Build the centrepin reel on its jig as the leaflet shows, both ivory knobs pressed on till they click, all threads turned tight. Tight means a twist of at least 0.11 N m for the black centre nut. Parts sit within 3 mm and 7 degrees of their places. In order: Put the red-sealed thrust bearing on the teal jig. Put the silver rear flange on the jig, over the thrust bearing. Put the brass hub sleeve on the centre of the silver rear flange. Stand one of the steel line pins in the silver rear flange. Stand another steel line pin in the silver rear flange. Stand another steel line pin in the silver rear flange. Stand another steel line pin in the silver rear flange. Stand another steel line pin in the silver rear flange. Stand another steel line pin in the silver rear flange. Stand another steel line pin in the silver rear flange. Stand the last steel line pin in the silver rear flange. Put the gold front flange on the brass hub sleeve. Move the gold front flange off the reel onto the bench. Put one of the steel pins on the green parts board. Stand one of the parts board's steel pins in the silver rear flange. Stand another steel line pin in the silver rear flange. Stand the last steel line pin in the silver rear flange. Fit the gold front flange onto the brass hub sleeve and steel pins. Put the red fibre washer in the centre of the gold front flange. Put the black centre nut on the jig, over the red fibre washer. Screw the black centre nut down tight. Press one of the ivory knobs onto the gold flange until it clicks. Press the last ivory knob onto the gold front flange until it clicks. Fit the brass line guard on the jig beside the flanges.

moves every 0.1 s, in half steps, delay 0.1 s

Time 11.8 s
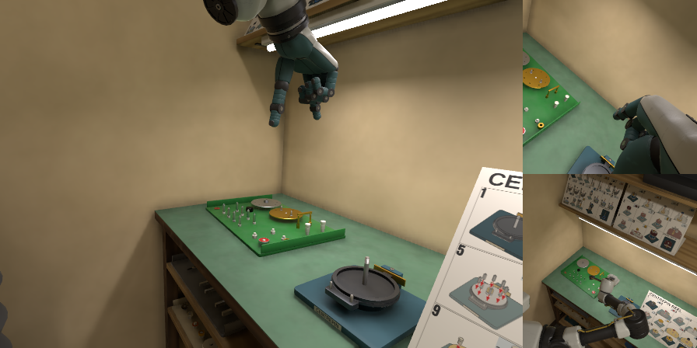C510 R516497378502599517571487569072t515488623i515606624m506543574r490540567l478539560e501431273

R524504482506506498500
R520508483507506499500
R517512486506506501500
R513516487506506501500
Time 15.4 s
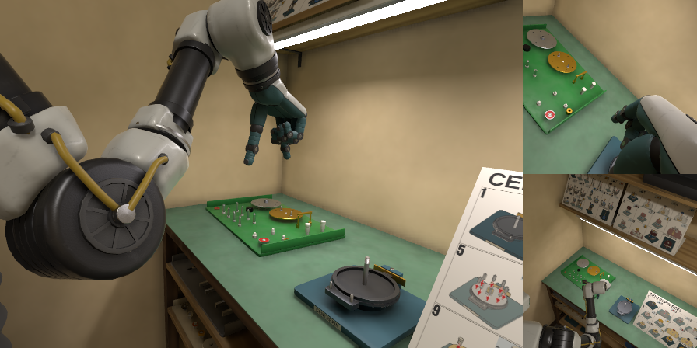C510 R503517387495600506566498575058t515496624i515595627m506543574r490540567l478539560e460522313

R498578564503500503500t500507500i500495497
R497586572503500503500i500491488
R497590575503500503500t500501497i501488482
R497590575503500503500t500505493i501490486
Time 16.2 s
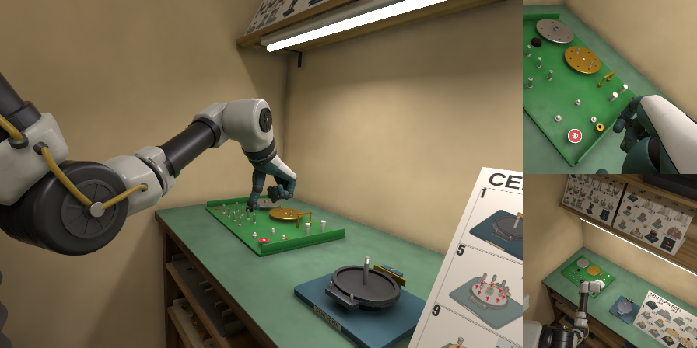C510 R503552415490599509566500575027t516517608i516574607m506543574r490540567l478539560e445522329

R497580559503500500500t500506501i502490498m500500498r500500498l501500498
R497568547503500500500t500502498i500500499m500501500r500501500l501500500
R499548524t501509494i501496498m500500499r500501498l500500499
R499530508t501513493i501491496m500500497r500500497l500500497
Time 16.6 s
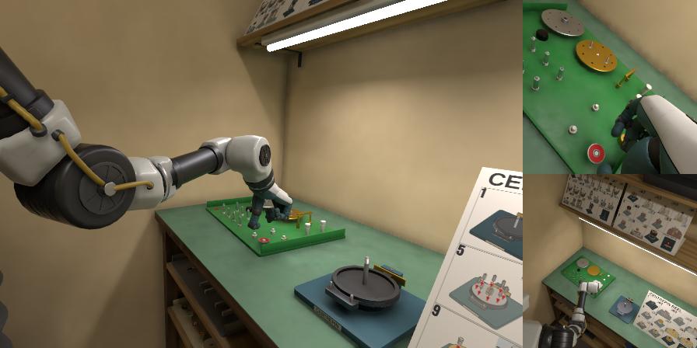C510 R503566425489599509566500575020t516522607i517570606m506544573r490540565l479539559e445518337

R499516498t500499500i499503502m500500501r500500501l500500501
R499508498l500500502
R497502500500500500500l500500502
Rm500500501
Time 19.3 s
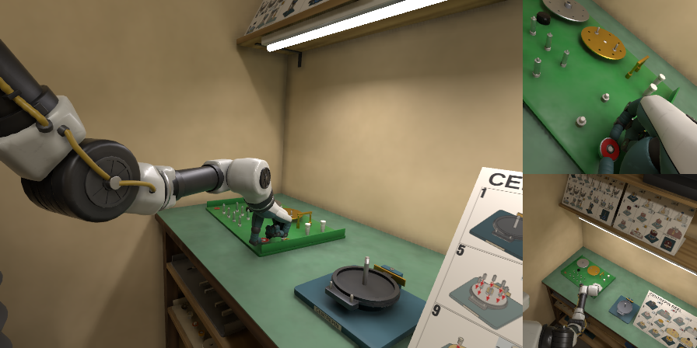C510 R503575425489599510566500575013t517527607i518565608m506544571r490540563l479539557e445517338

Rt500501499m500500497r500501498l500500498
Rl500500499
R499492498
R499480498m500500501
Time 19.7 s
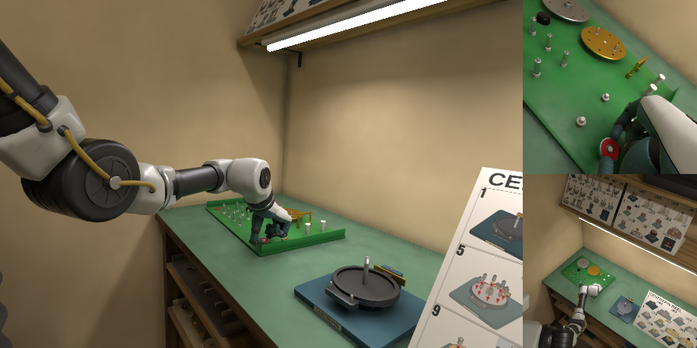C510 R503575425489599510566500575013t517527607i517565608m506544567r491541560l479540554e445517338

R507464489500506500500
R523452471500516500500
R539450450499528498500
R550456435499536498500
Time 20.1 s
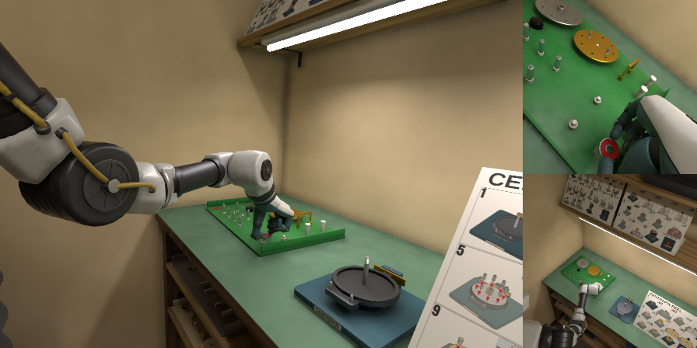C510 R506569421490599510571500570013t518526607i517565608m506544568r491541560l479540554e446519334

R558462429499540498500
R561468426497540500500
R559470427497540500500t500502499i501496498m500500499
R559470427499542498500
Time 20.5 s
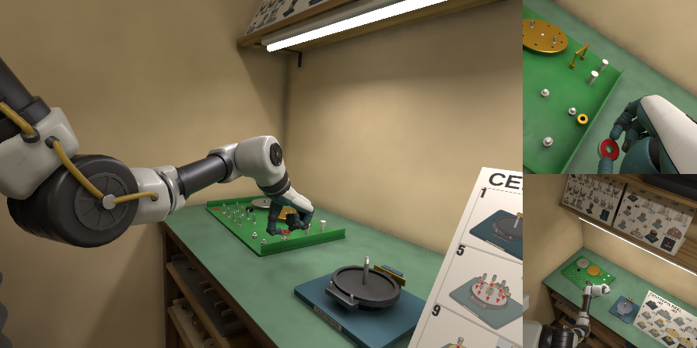C510 R518563408493599512587500549013t518527607i517565608m506544568r491541560l479540554e451522326

R558468426499542498500r499500499
R558468426499542498500t499501499
R559468427500540500500
R559470427500540500500r500500501
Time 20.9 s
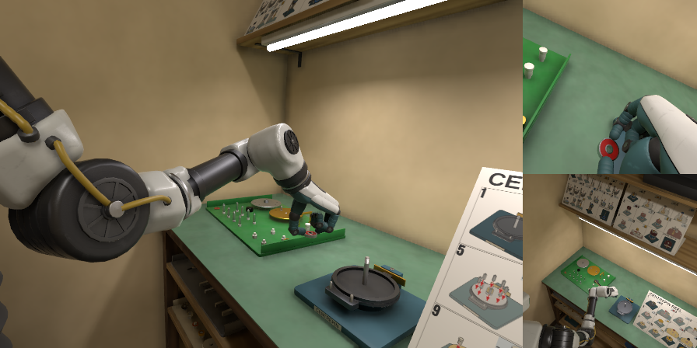C510 R530557394497599513597500523013t517527607i518565608m506544567r490541560l479540554e457521319

R559470427500540500500i500497499m500500501
R558470429502540499500
R556474430502540499500
R551482437502536499500
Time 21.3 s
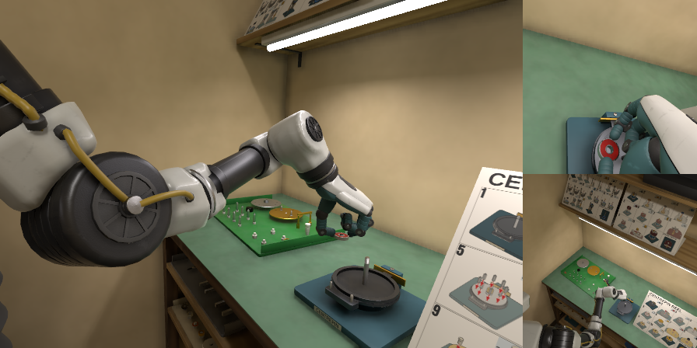C510 R542552380501599514600500496013t517526607i517565608m506544568r490541560l479540554e465519313

R539494452500528500500
R520508473
R504514492
R499512498
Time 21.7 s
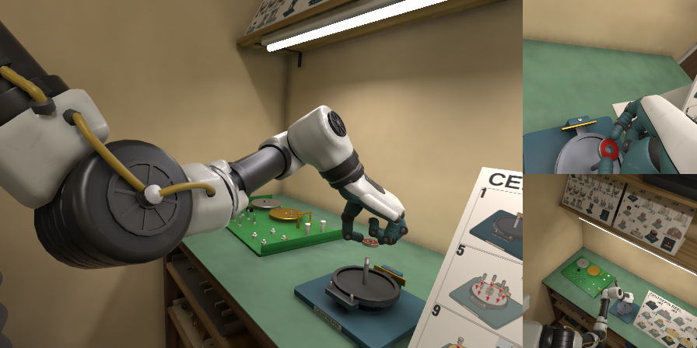C510 R549553372503599514598500480013t517527607i517565608m506544568r490541560l479540554e468518311

hold
hold
hold
R493498495
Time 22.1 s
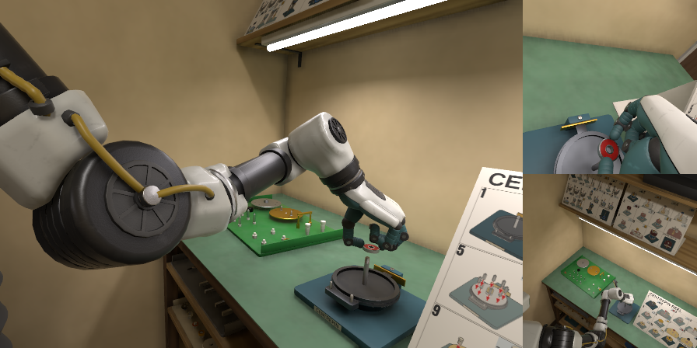C510 R549554372503599514598500481013t517527607i517565608m506544568r490541560l479540554e468518311

R489500493
R487502490502502499500
R488502489
R491500492500500500500
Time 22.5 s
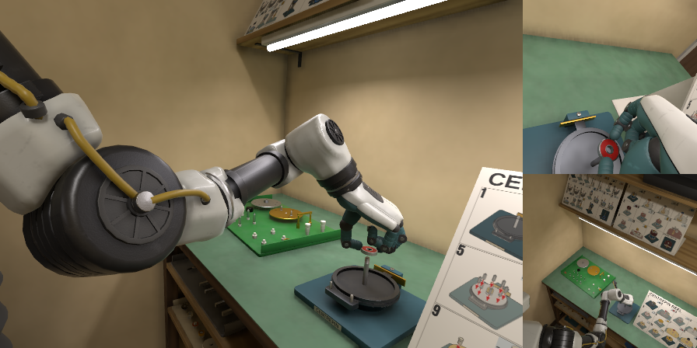C510 R547555370503599515598500480013t517527607i517565608m506544568r490541560l479540554e466519308

hold
hold
hold
Rt500503499i501496499
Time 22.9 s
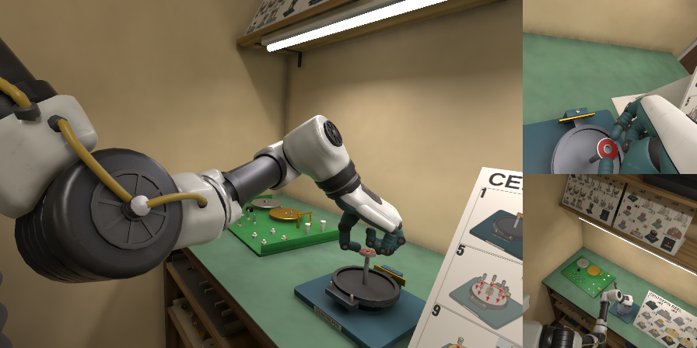C510 R547555370503599515598500480012t517527607i517564608m506544568r490541560l479540554e466519308

R499498498
hold
R500500497
R499502498
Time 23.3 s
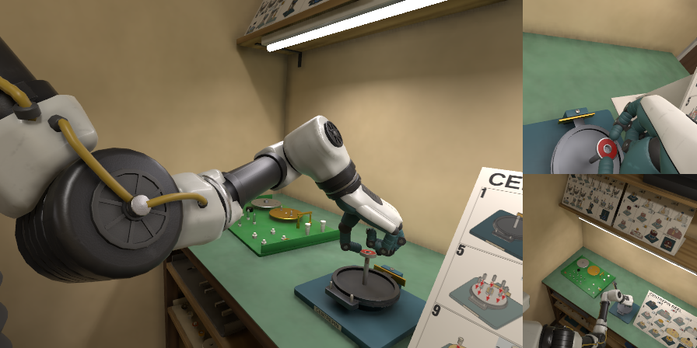C510 R547555370503599515598500480012t517527607i518564609m506544568r490541560l479540554e466519308

R499506498
R497508500
R497508500
R497510500
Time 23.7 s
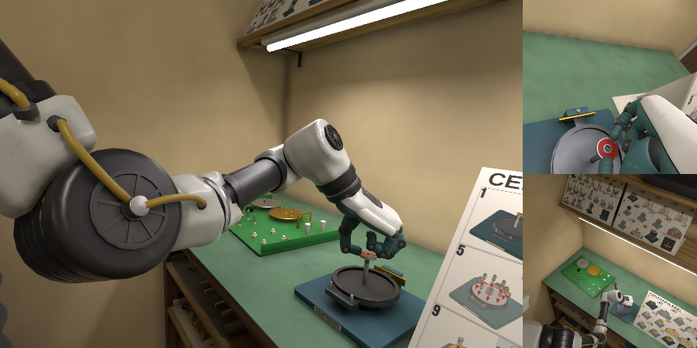C510 R547557369503599514598500480012t517527607i518564609m506544568r490541560l479540554e466519308

R497510500
R497510500
R498510501
R498508501
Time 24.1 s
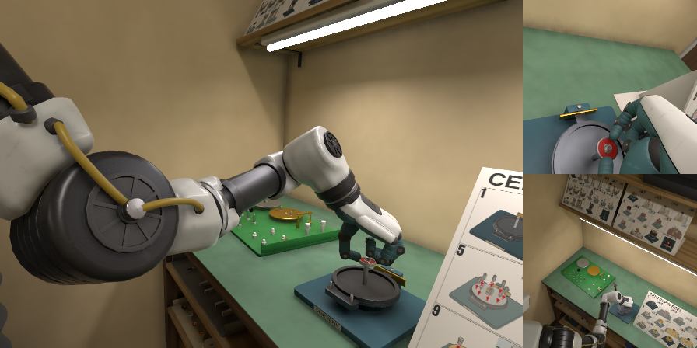C510 R547560369503599514598500480012t517527607i518564609m506544568r490541560l479540554e465520308

R498508501
R498508501
R498510501
R498508501
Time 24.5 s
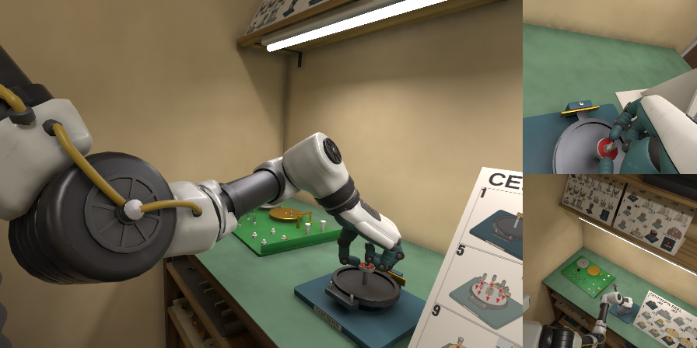C510 R547562369503599514598500480012t517527607i518564609m506544568r490541560l479540554e465520308

R498508501
R500508500
R500508500
R498510501
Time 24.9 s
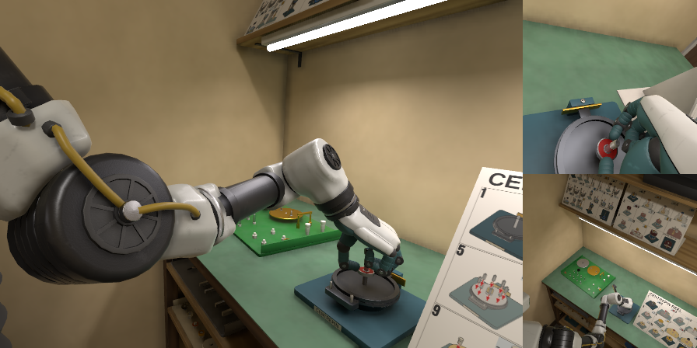C510 R547564369503599515598500480012t517527607i518564609m506544568r490541560l479540554e465520309

R498510501
R498508501i500496498m500500499
R500508500t501502498
R500510500
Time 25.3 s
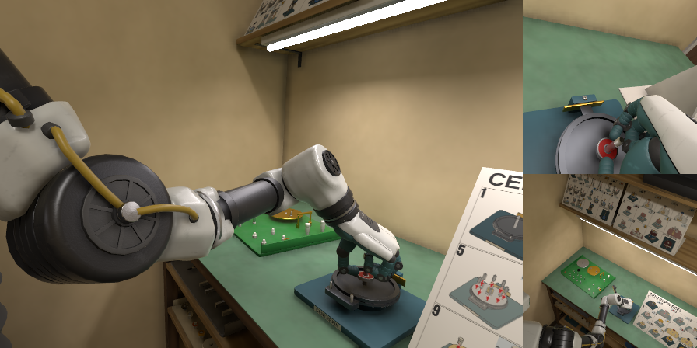C510 R547567369503599515598500480012t517527607i517564609m506544567r490541560l479540554e464520309

R498510501m500500501
R498508501
R498508501
R498508501m500500499
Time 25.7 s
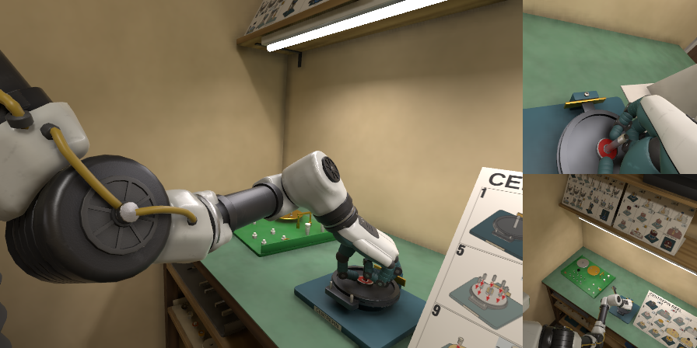C510 R547569369503599515598500480012t517527607i517564609m506544568r490541560l479540554e464520310

R498506501t500503498i501495498r500501499
R498496501m500500498r500501498l500501499
Rt500504498
Rm500501498l500501499
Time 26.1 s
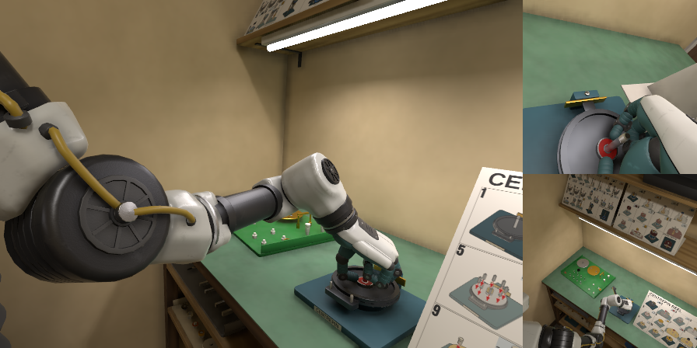C510 R547569369503599515598500480012t517527607i518564608m506544566r490542559l478541554e464520310

Rr500500499
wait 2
Rt500502499i500497499
Rt500501500i500499500
Rt500498500i500502500
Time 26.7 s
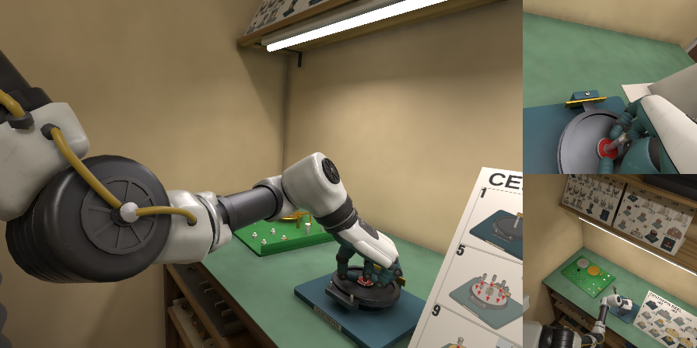C510 R547569369503599515598500480013t517527608i517564608m506545565r490542558l478541553e464520310

Rt500495501i500504500
Rt499492500i499509500m500499502r500500502l500499501
Rt499496499i499507499m500499505l500499504
Rm500500506
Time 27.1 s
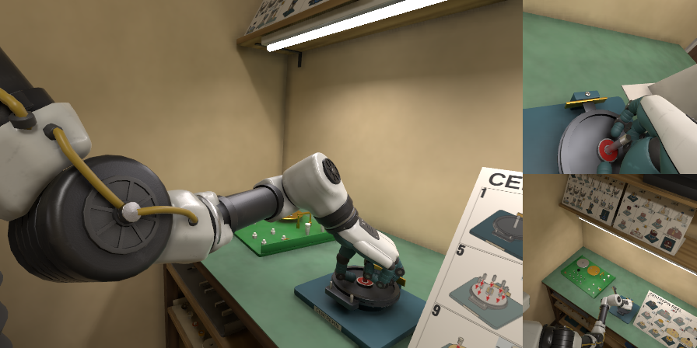C510 R547569370503599515598500480023t516520607i517572608m506544567r490542560l478540555e464520310

Rt500501499m500500506r500500502l501499504
Rl501499503
Rr500500502
Rm500500501r500500502
Ri500499500r500500502
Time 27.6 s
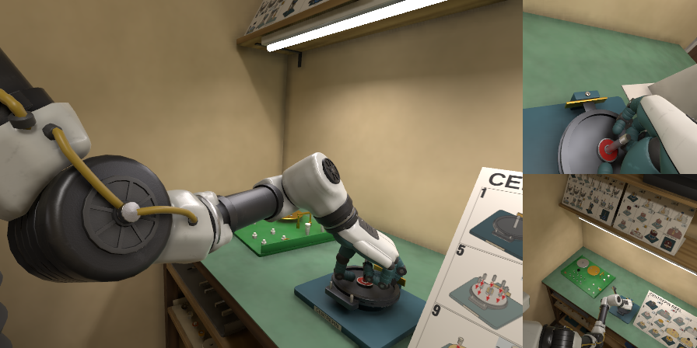C510 R547569370503599515598500480023t516521607i517573607m506544574r490542563l479539559e464520310

Rr500500502
Rt501504500i501497500r500499503
R497488500t500503499i500498499r500499501
R497478500t500503500i500498500r500499501
R497462500t500501500
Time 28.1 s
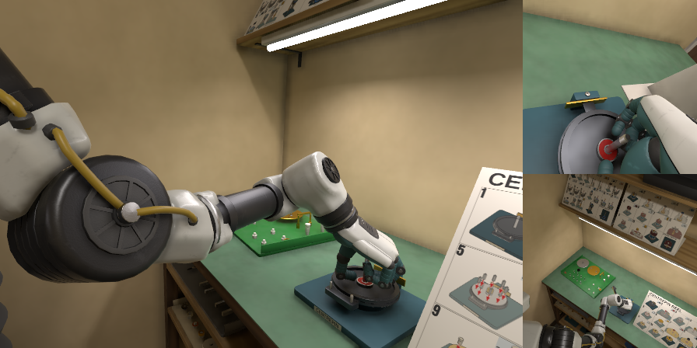C510 R547568370503599515598500480018t517524606i517570607m506544574r490541566l479539559e464520309

R497450500
R499440498i500498500
R499438498i500499500
R497450500
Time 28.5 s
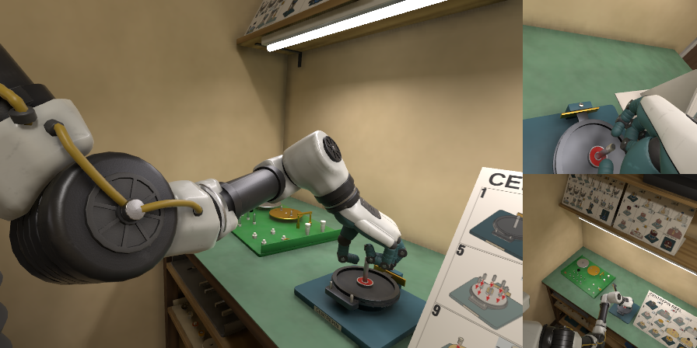C510 R547558369503599515598500480017t517524606i517569607m506544574r490540566l479539559e466519308

R497464500i500501500
R497480500
hold
hold
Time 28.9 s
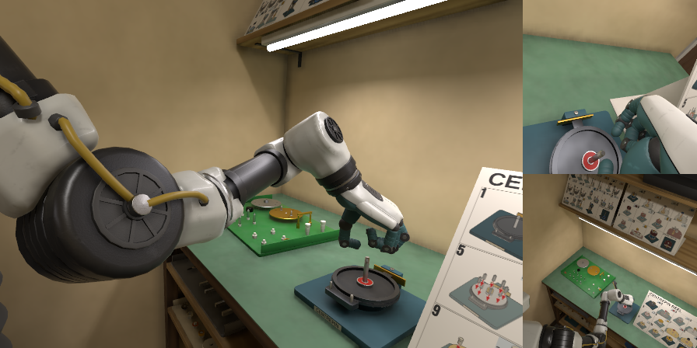C510 R547554369503599515598500480017t517524606i517570607m506544574r490540566l479539559e467519308

hold
B502500502
B507500509
B515499520
R501498504 B524499533
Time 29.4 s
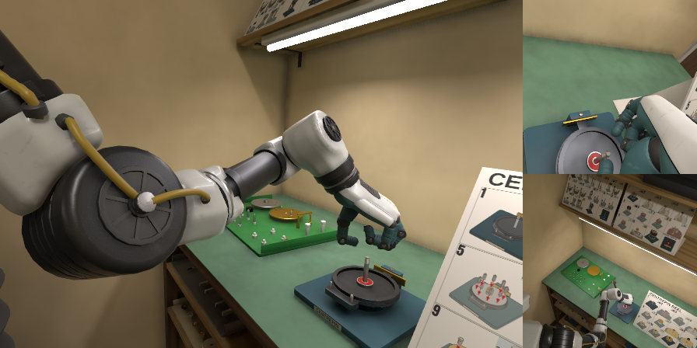C510 R546553376503599515599500483017t517524606i517570607m506544574r490540566l479539559e468519313

B531500543
B538500551
B543500558
B546500563
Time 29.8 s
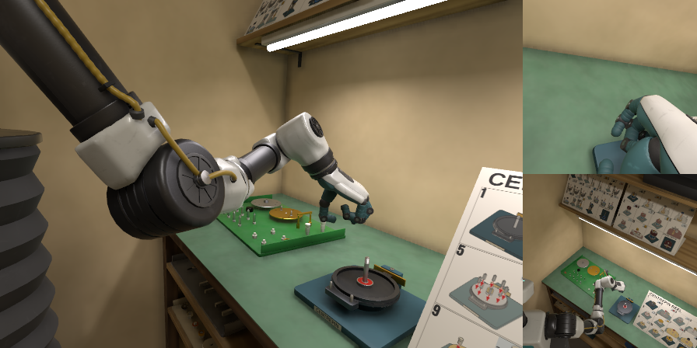C510 R543554413500599515600500497017t517524606i517570607m506544574r490540566l479539559e474519339

B548500565
B548500565
B546500563
B543500559
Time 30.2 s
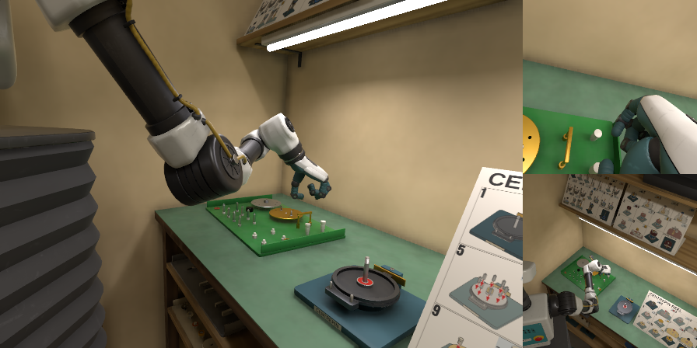C510 R530554459498599515599500516017t517524606i517570607m506544574r490540566l479539559e476519373

B537500551
B531500542
B523500532
B515500521
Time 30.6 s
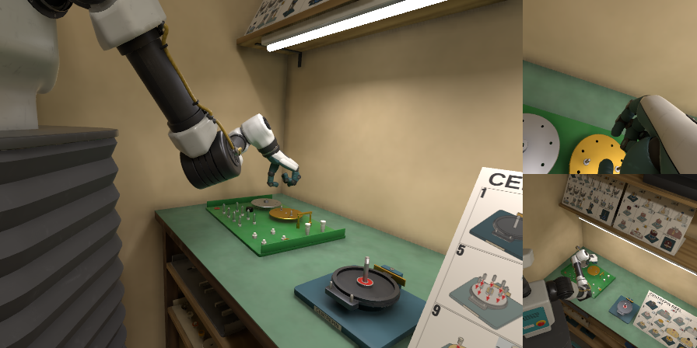C510 R515554489496599514596500528017t517524606i517570607m506544574r490540566l479539559e473519396

hold
hold
hold
B500500500 E493504
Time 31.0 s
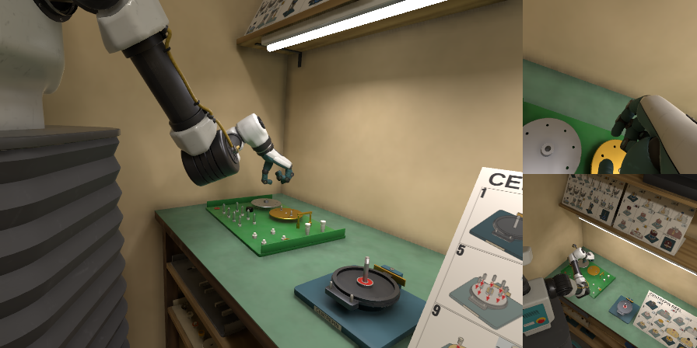C510 R514553492496599514596500529017t517524606i517570607m506544574r490540566l479539559e473519399

E471515
E438532
E403550
E376564
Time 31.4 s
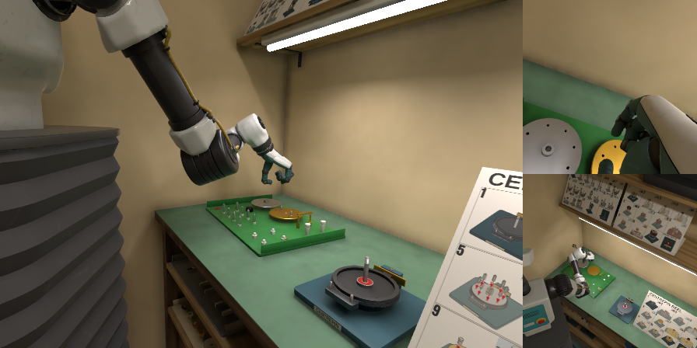C510 R513554493496599514596500530017t517524606i517570607m506544574r490540566l479539559e472519400

E359572
E356574
E368568
E394555
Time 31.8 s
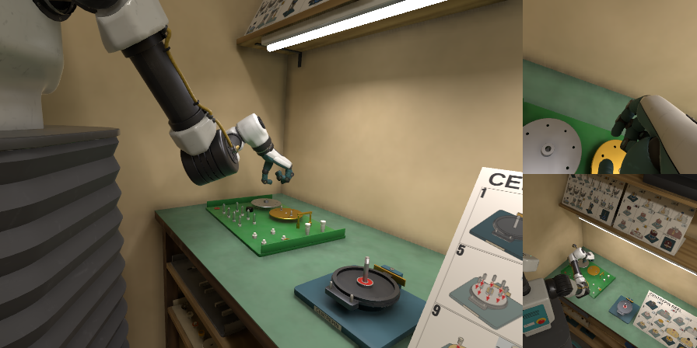C510 R513554492496599514596500530017t517524606i517570607m506544574r490540566l479539559e472519400

E430536
hold
hold
hold
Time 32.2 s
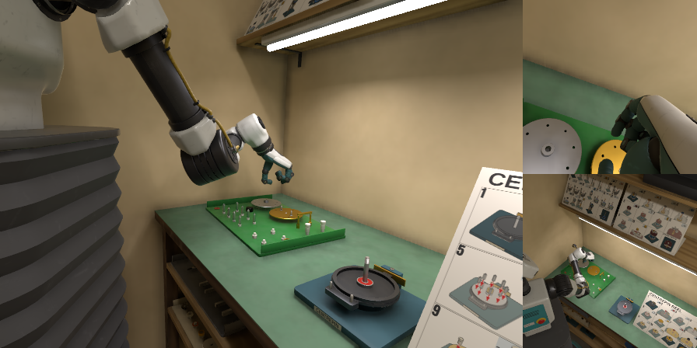C510 R513554492496599514596500530017t517524606i517570607m506544574r490540566l479539559e472519400

hold
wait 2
R494500504500498500500
R491504512500492500500
R485512524500486500500
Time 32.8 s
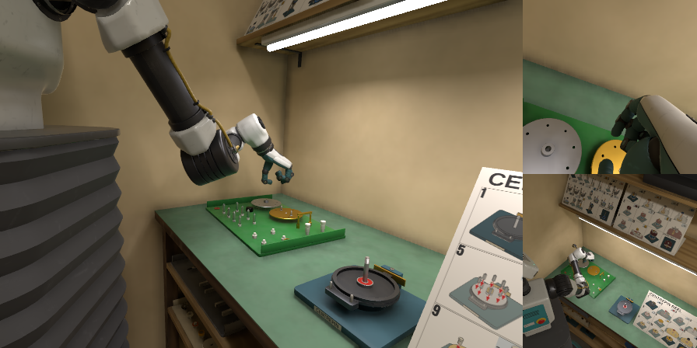C510 R513554493495599514595500530017t517524606i517570607m506544574r490540566l479539559e472519401

R481518535500480500500
R474526548500472500500
R472530554501470498500
R474536548503472499500
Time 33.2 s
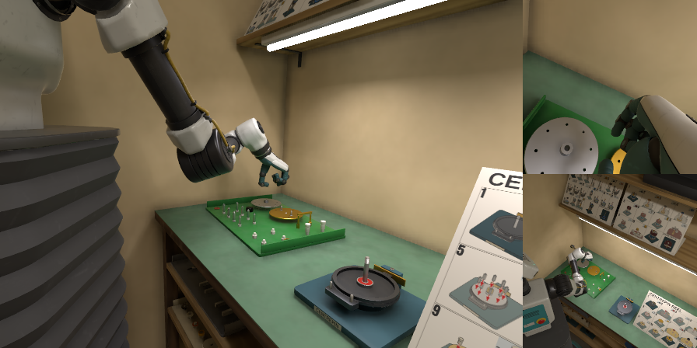C510 R509559501493599513589500545017t517524606i517570607m506544574r490540566l479539559e468518406

R478538537502478501500
R489534519
R493524506
R497512497
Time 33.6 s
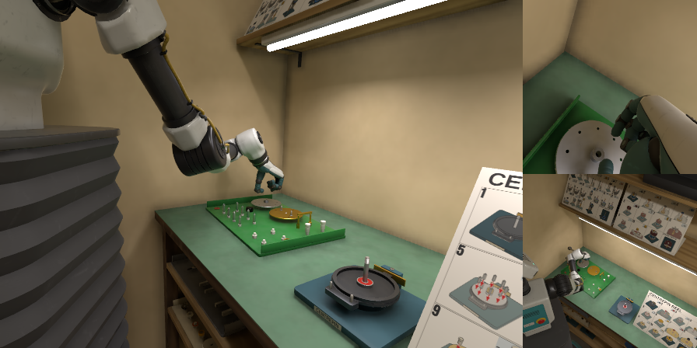C510 R506566507491599512583500555017t517524606i517570607m506544574r490540566l479539559e465516410

hold
R499496497
hold
hold
R500502500
